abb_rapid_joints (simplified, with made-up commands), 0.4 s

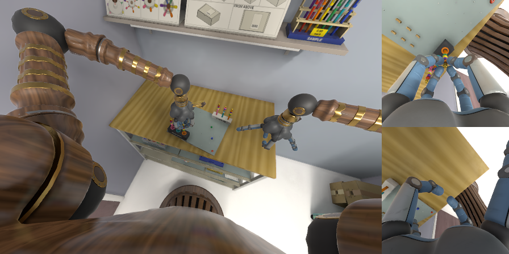R joints 71 95 -107 132 82 -73 -106, 493 -321 990, 0 0 -100, -98 22 0, 18, tips 0 -19 163, 146 0 157, 0 19 163, -146 0 158. L joints 42 104 -111 130 88 -65 155, 505 137 999, 0 0 -100, -35 -94 0, 18, tips 0 18 179, 18 0 179, 0 -19 179, -18 0 178. Torso joints 389. Base. Camera 105 12 1619, 53 11 -84, 19 -98 0
T_ROB_R: MoveAbsJ [70.6,95.3,-107.1,132.0,82.4,-73.5,-105.9], v10, fine, tool0;
T_ROB_R: g_MoveTo 18.4;
T_ROB_R: Set_thumb [0.0,-19.1,163.3];
T_ROB_R: Set_index [145.9,-0.2,157.3];
T_ROB_R: Set_middle [-0.3,18.9,162.6];
T_ROB_R: Set_ring [-145.8,-0.2,157.5];
T_ROB_L: MoveAbsJ [42.1,103.9,-111.0,129.7,87.5,-65.2,154.8], v10, fine, tool0;
T_ROB_L: g_MoveTo 17.7;
T_ROB_L: Set_thumb [0.0,18.3,178.7];
T_ROB_L: Set_index [18.2,0.4,178.5];
T_ROB_L: Set_middle [0.1,-19.0,179.2];
T_ROB_L: Set_ring [-18.1,0.0,178.3];
Set_torso [388.5];
Set_base [0.0,0.0,0.0];

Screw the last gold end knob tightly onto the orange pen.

T_ROB_R: MoveAbsJ [70.6,95.2,-107.2,132.0,82.2,-73.4,-105.9], v10, fine, tool0;
T_ROB_R: Set_thumb [0.0,-19.2,163.3];
T_ROB_R: Set_index [146.0,-0.3,157.3];
T_ROB_R: Set_middle [-0.3,19.0,162.6];
T_ROB_R: Set_ring [-145.2,-0.2,158.2];
T_ROB_L: MoveAbsJ [42.0,103.8,-111.2,129.8,87.2,-65.3,158.8], v10, fine, tool0;
T_ROB_L: g_MoveTo 5.8;
T_ROB_L: Set_thumb [0.0,12.0,178.8];
T_ROB_L: Set_index [14.2,0.4,178.5];
T_ROB_L: Set_middle [0.1,-13.0,178.2];
T_ROB_L: Set_ring [-14.1,0.0,178.3];
Set_torso [390.0];
Set_base [0.0,0.1,0.0];
